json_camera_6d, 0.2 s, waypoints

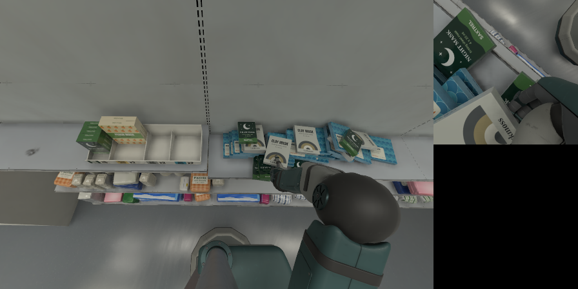R 295 84 826, 13 -66 74, 9 75 65, 35, tips 15 22 125, 21 72 126, 4 72 125. Base. Head 90 62. Camera 890, 0 -47 -88
{"arm": {"position": [0.295, 0.084, 0.826], "rotation": [0.987, 0.020, -0.160, 0.090, 0.753, 0.652], "gripper": 0.035, "thumb": [0.015, 0.022, 0.125], "index": [0.021, 0.072, 0.126], "middle": [0.004, 0.072, 0.125]}, "base": [0.000, 0.000, 0.000], "head": [1.569, 1.081]}

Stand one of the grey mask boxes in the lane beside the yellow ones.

{"arm": {"position": [0.295, 0.084, 0.826], "rotation": [0.987, 0.020, -0.159, 0.090, 0.752, 0.653], "gripper": 0.025, "thumb": [0.015, 0.028, 0.125], "index": [0.021, 0.066, 0.126], "middle": [0.004, 0.067, 0.125]}, "base": [0.000, 0.000, 0.000], "head": [1.567, 1.081]}
